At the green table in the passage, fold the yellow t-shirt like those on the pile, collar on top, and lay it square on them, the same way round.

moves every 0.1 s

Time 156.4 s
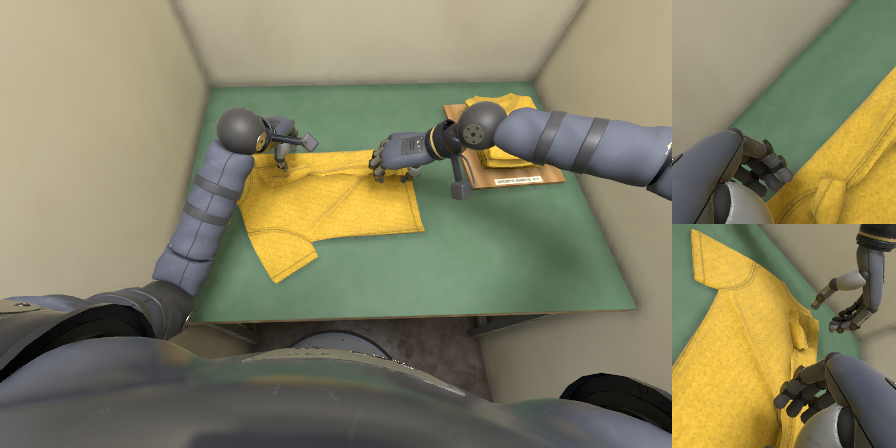C563 R534637344501598521401498513034t515522624i521571625m504571625r487572622l473574609e616564286 L476637358501600505481505402040t515481624i521426625m504426625r488425622l473424609e433626271 E508563

E464495
E434492
E404488
E377485
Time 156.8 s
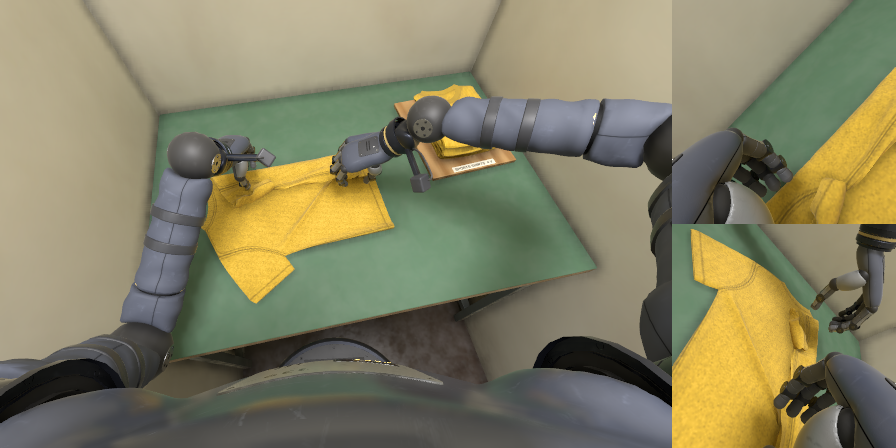C562 R507638348496598521401498490034t515522624i521571625m504571625r487572622l473574609e600565311 L447638348500600505504505400040t515481624i521426625m504426625r488425622l473424609e426626254 E494562

E357482
E343481
E338480
E341480
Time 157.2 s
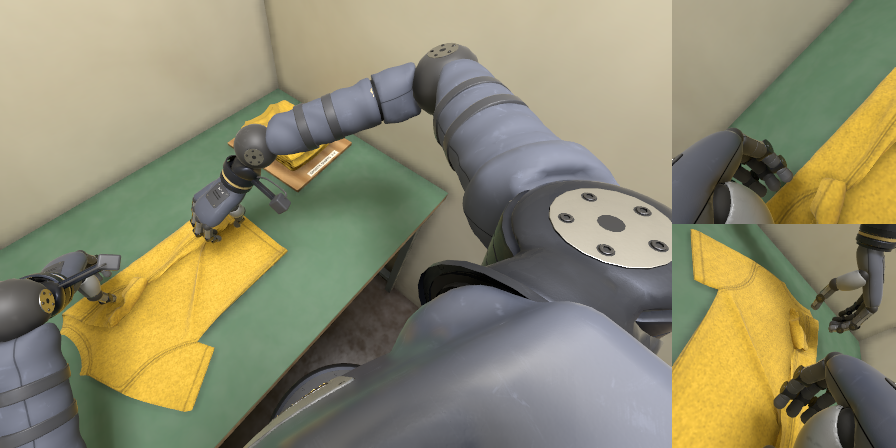C557 R436639325485598514427498432034t515522624i521571625m504571625r487572622l473574609e532566352 L387639289497600504564505423040t515481624i521426625m504426625r488425622l473424609e428628201 E457557

E351482
E369484
E394487
E425491
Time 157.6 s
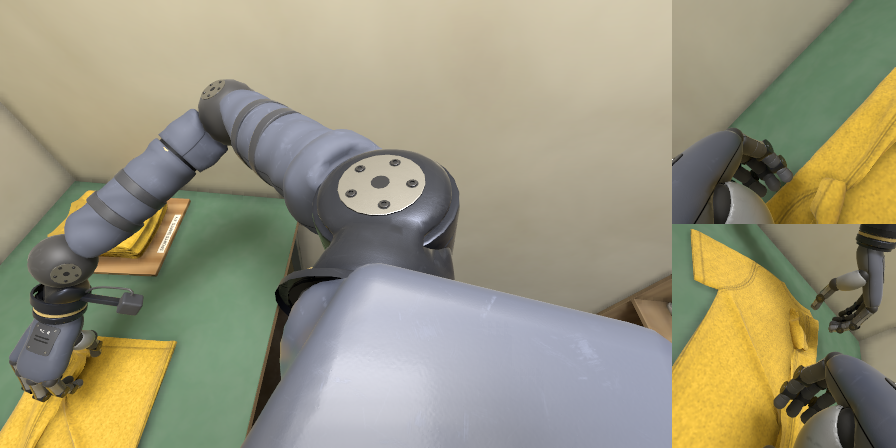C553 R393641270479598503478498402034t515522624i521571625m504571625r487572622l473574609e458568346 L374641213495600502596505473040t515481624i521426625m504426625r488425622l473424609e457629163 E423553

E457495
hold
hold
hold
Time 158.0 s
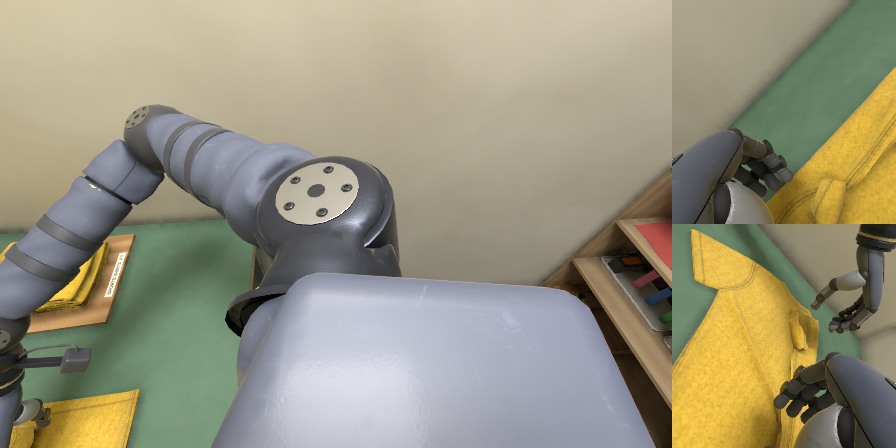C552 R388641253479598500493498400034t515522624i521571625m504571625r487572622l473574609e441568338 L377641194495600501599505487040t515481624i521426625m504426625r488425622l473424609e467630156 E414552

hold
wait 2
E502500
E515502
E539504
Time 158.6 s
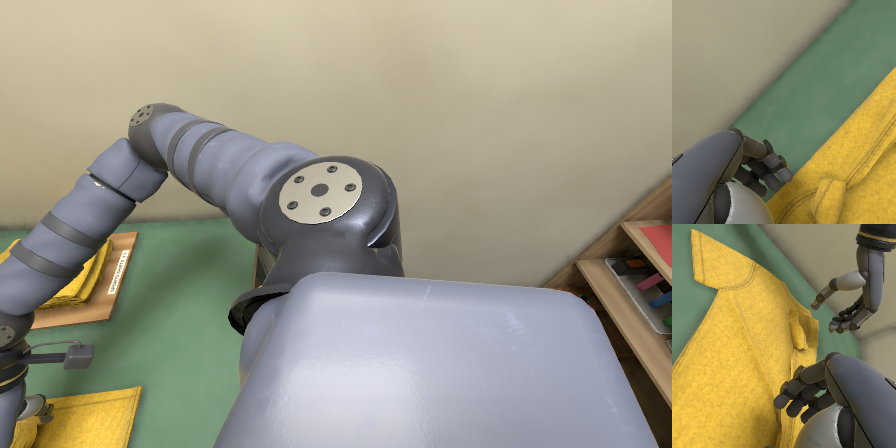C552 R389641254479598500491498400034t515522624i521571625m504571625r487572622l473574609e442568339 L377641195495600501599505486040t515481624i521426625m504426625r488425622l473424609e466630157 E415552

E569508
E599512
E625516
E645518
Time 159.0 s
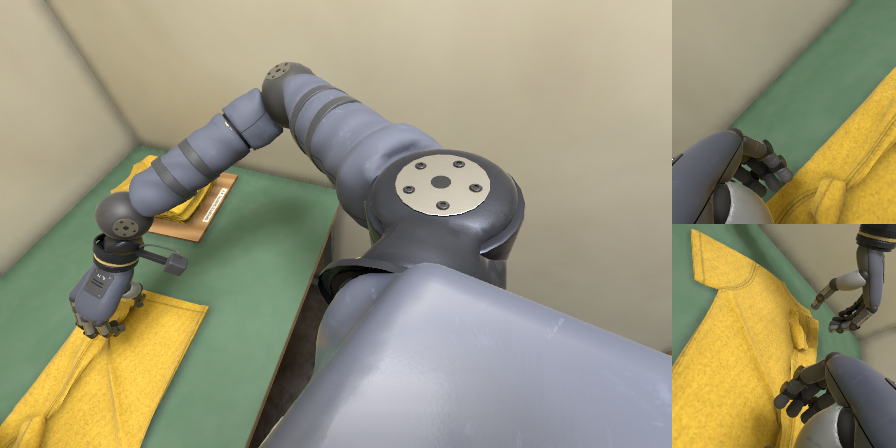C555 R411640302481598509449498414034t515522624i521571625m504571625r487572622l473574609e497567355 L375640254496600503583505444040t515481624i521426625m504426625r488425622l473424609e439629181 E441555

E657520
E662520
E659520
E647518
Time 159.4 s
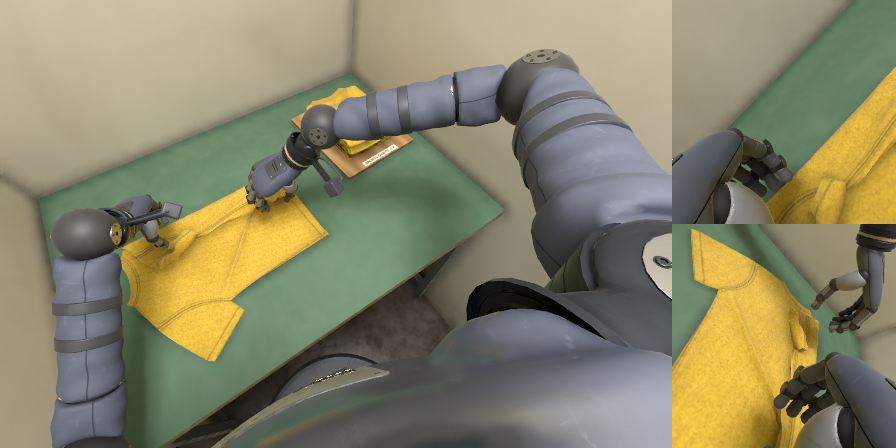C560 R480638345492598519406498467034t515522624i521571625m504571625r487572622l473574609e579565331 L421638331499600505528505404040t515481624i521426625m504426625r488425622l473424609e423627234 E481560

E628516
E603513
E572509
hold
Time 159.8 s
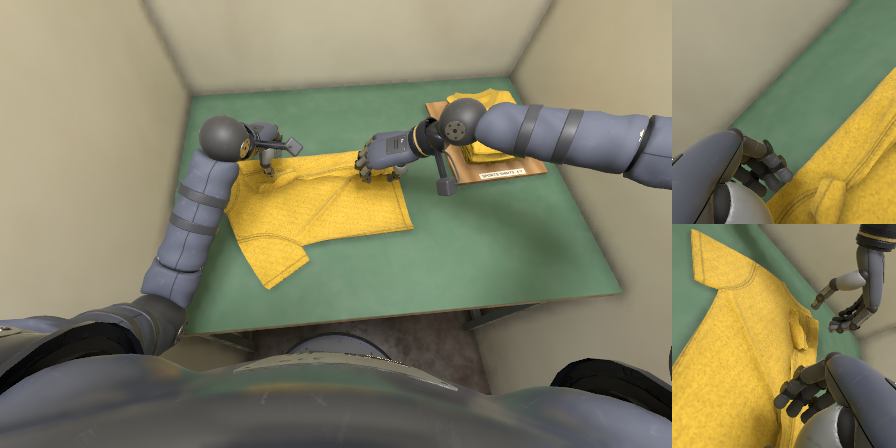C563 R530637345500598521400498509034t515522624i521571625m504571625r487572622l473574609e614564291 L471637357501600505485505401040t515481624i521426625m504426625r488425622l473424609e432626268 E505563

hold
hold
hold
hold
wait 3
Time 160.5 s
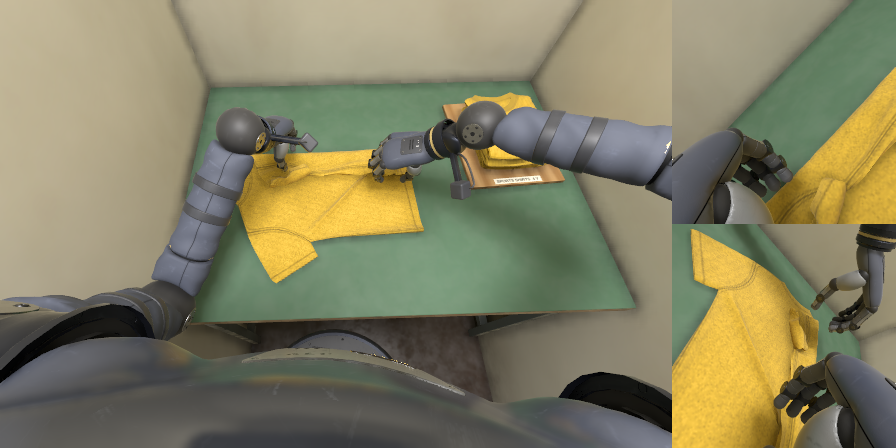C563 R534637344501598521401498513034t515522624i521571625m504571625r487572622l473574609e616564287 L475637358501600505481505402040t515481624i521426625m504426625r488425622l473424609e433626271 E507563

Le512503496
Le524506492
Le529506491
Le523504494
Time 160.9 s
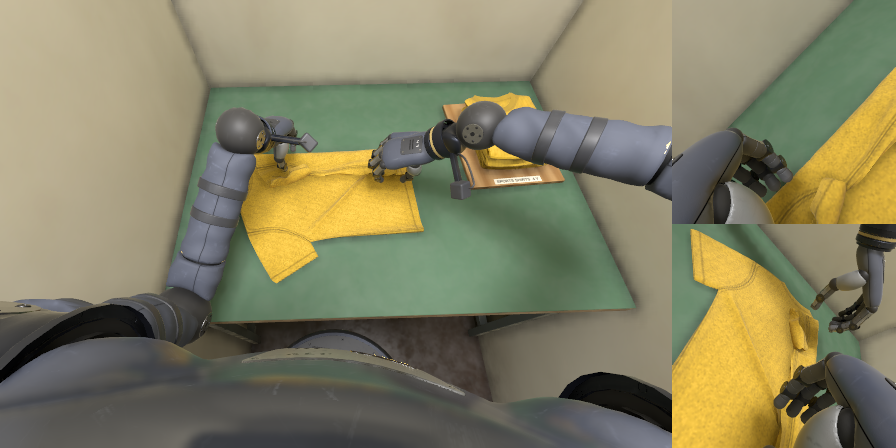C563 R534637344501598521401498513034t515522624i521571625m504571625r487572622l473574609e616564287 L476637358502600505481505402040t515481624i521426625m504426625r488425622l473424609e441628268 E507563

hold
hold
hold
Re501508497
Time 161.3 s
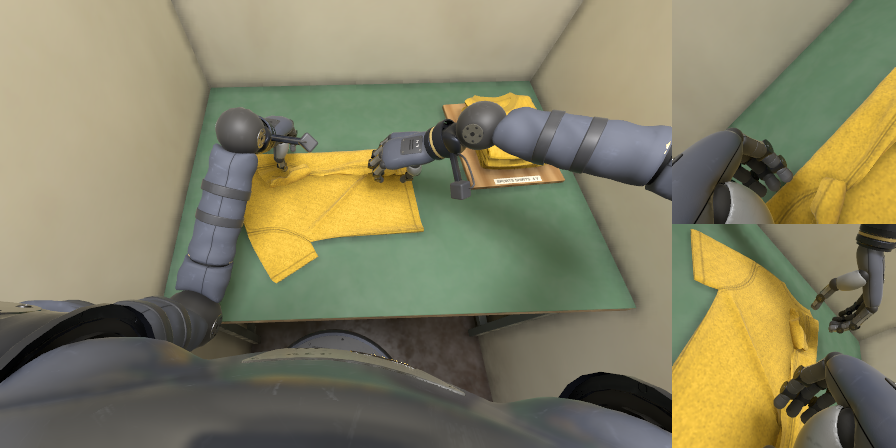C563 R534637344501598521401498513034t515522624i521571625m504571625r487572622l473574609e616564287 L475637358501600505481505402040t515481624i521426625m504426625r488425622l473424609e444628268 E507563

Re502520492
Re501528489
Re499529489
Re497529489
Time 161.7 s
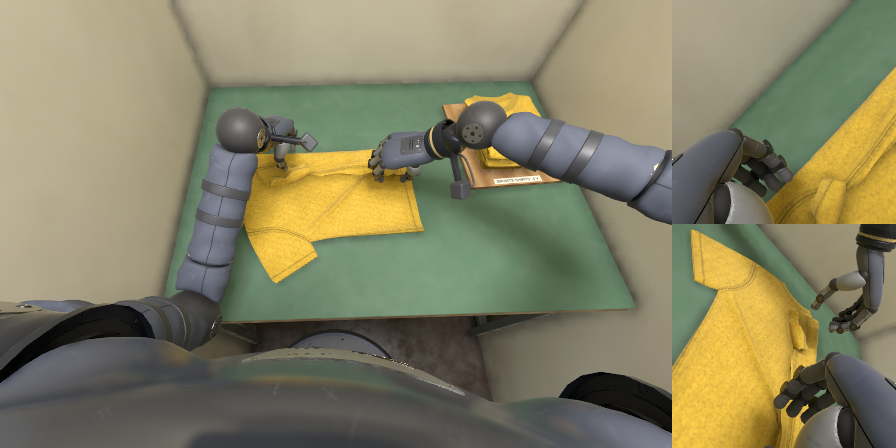C563 R534637344501598521401498513034t515522624i521571625m504571625r487572622l473574609e616575283 L475637359501600505481505402040t515481624i521426625m504426625r488425622l473424609e444628268 E507563

Re495529489
Re493529489
Re491530489
Re489530489
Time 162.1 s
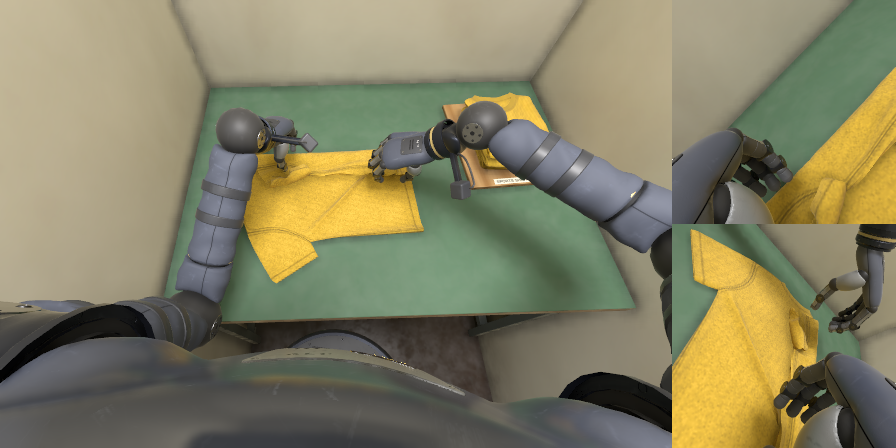C563 R534637344501598521401498513034t515522624i521571625m504571625r487572622l473574609e613588278 L475637358501600505481505402040t515481624i521426625m504426625r488425622l473424609e444628268 E507563

Re487529489
Re484528489
Re482528489
Re479528490
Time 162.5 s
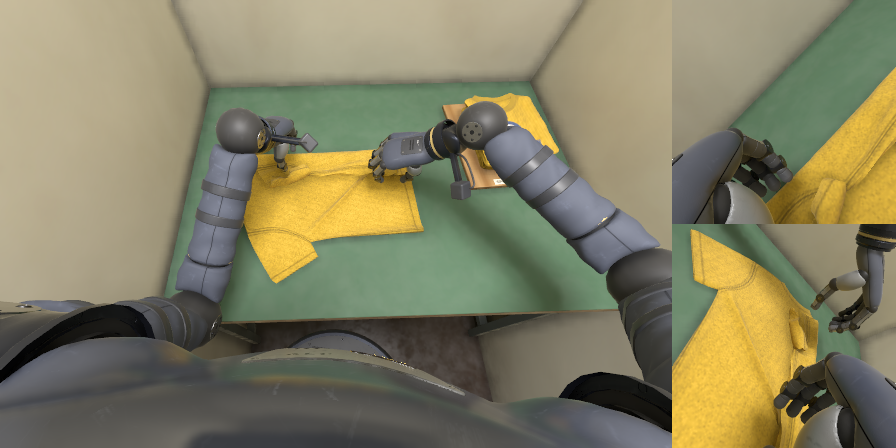C563 R534638344501598521401498513034t515522624i521571625m504571625r487572622l473574609e607600273 L475637359501600505481505402040t515481624i521426625m504426625r488425622l473424609e444628268 E507563

R500500500e477527490
Re474526491
Re480519493
R500500500
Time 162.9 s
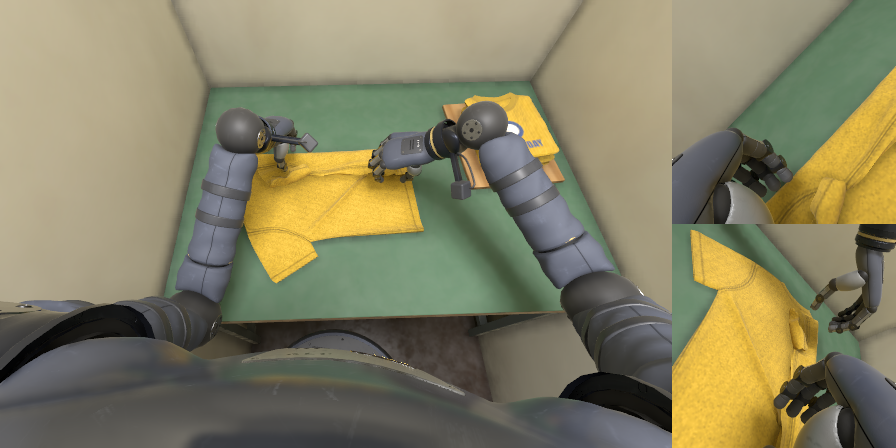C563 R534637344501598521401498513034t515522624i521571625m504571625r487572622l473574609e597611269 L475637358501600505481505402040t515481624i521426625m504426625r488425622l473424609e444628268 E507563

hold
hold
hold
hold
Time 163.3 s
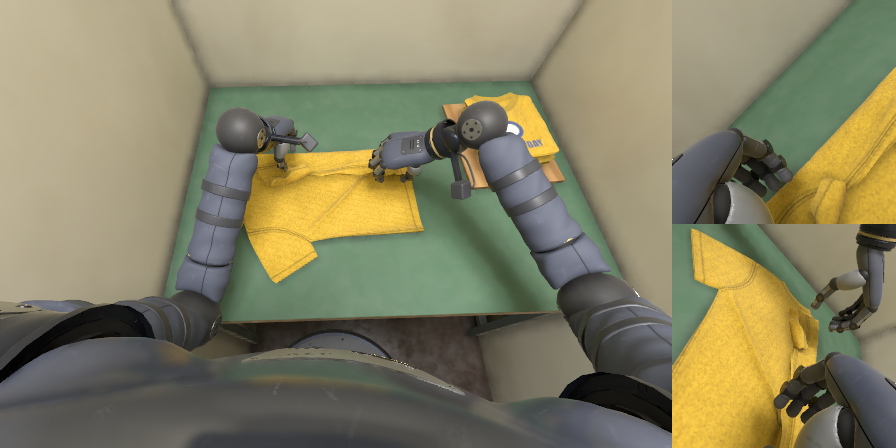C563 R534637344501598521401498513034t515522624i521571625m504571625r487572622l473574609e597611269 L475637358501600505481505402040t515481624i521426625m504426625r488425622l473424609e444628268 E507563

R500496500e499497500 L500496500e501496500
R500488500e499489500 L500489500e501489500
R500480500e500482500 L500481500e501482500
R500475499e501478501 L500475499e501479502
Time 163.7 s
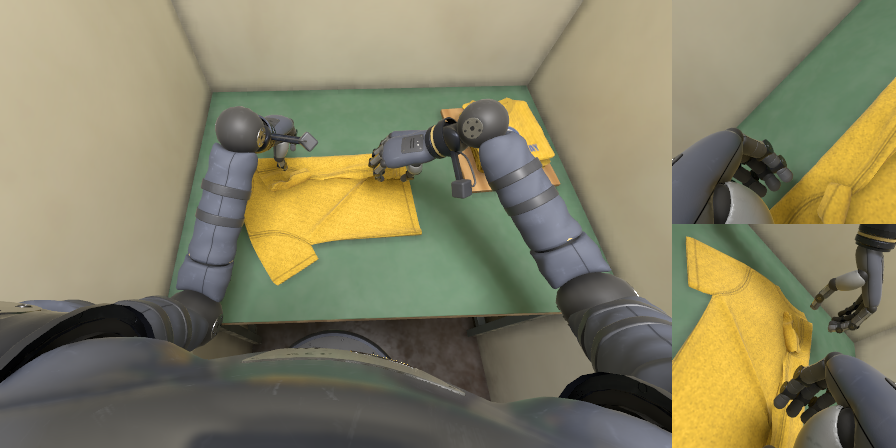C563 R534637344501598521401498513034t515522624i521571625m504571625r487572622l473574609e597611269 L475637358501600505481505402040t515481624i521426625m504426625r488425622l473424609e444628268 E507563

R500476499e501478501 L500475499e500479502
R500479500e500479501 L500478500e500479501
R500479500e499480500 L500479501e500479500
R500482500e499480499 L500482500e500480499
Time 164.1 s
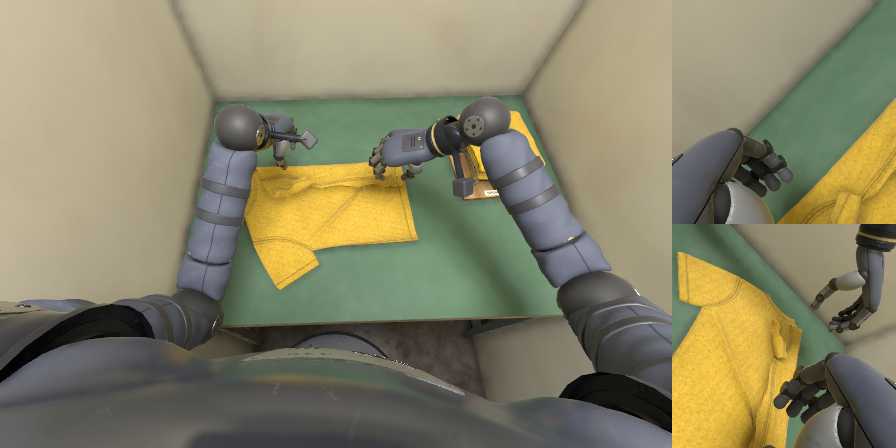C563 R534636344501598521401498513034t515522624i521571625m504571625r487572622l473574609e597612269 L476635359501600505481505402040t515481624i521426625m504426625r488425622l473424609e444629268 E507563

R500490500e499485498 L500490500e499484497
hold
hold
hold
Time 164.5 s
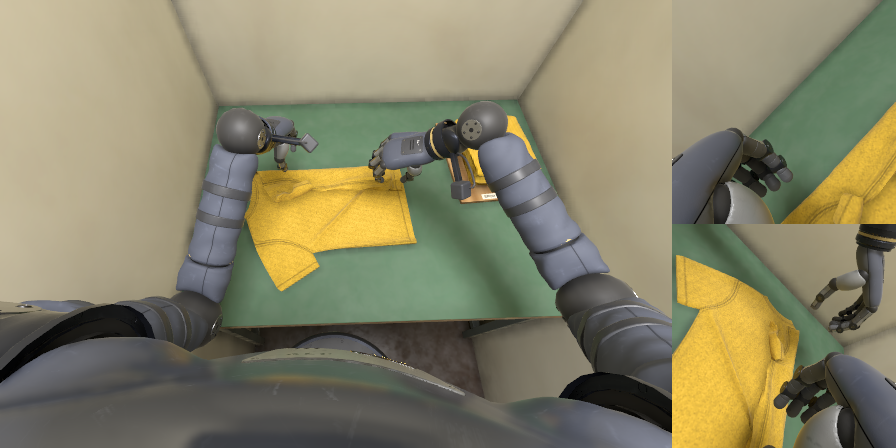C563 R534638344501598521401498513034t515522624i521571625m504571625r487572622l473574609e596611269 L476637359501600505481505402040t515481624i521426625m504426625r488425622l473424609e444628267 E507563

hold
hold
B497500506
B489500521
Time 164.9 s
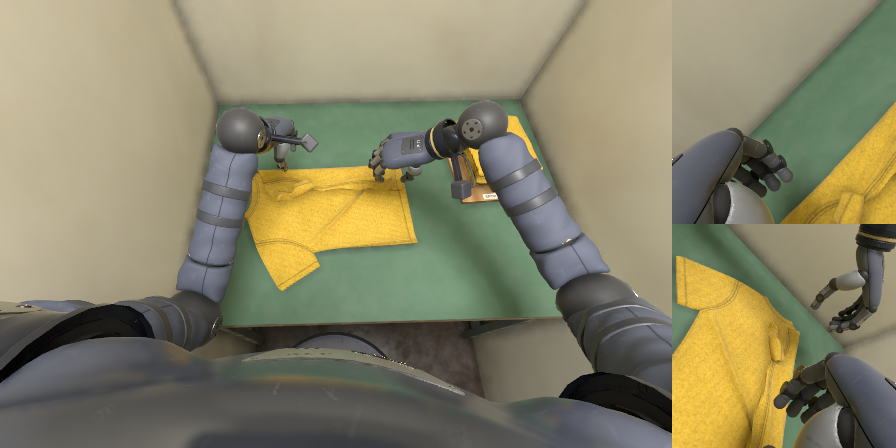C563 R534638344501598521401498513034t515522624i521571625m504571625r487572622l473574609e597611268 L475637358501600504481505402040t515481624i521426625m504426625r488425622l473423609e444628268 E507563

R498499499 L499499499 B479499539
L497498496 B473499552
L496498496 B471499554
B475499548
